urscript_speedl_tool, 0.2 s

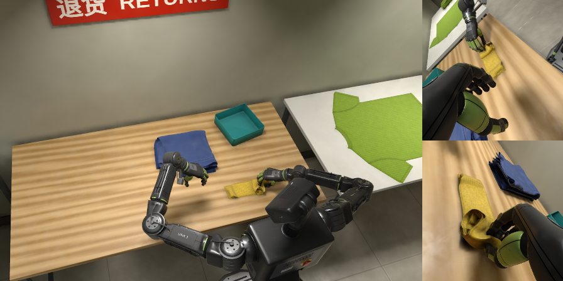R 404 1650 1090, -22 97 8, -93 -23 30, 12, tips 16 37 122, 21 64 125, 4 64 124, -13 63 122, -28 64 109. L 38 1489 975, 0 100 0, -98 0 -21, 59, tips 15 -10 125, 21 -84 125, 4 -84 125, -13 -85 121, -28 -87 110. Base. Camera 1673, 6 77 64, 100 -8 0

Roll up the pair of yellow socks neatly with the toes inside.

speedl(in_tool([-0.002, 0.013, -0.006, 0.51, 0.01, -0.03]), a=5) # right
rq_move(237) # right
set_thumb([0.000, 0.006, 0.000]) # right
set_index([0.000, -0.013, -0.004]) # right
set_middle([0.000, 0.000, 0.000]) # right
set_ring([0.000, -0.009, 0.000]) # right
set_little([0.000, -0.005, 0.000]) # right
speedl(in_tool([0.000, 0.000, 0.000, 0.00, 0.00, 0.00]), a=5) # left
rq_move(97) # left
set_thumb([0.000, 0.000, 0.000]) # left
set_index([0.000, 0.000, 0.000]) # left
set_middle([0.000, 0.000, 0.000]) # left
set_ring([0.000, 0.000, 0.000]) # left
set_little([0.000, 0.000, 0.000]) # left
set_base([0.000, 0.000, 0.00])
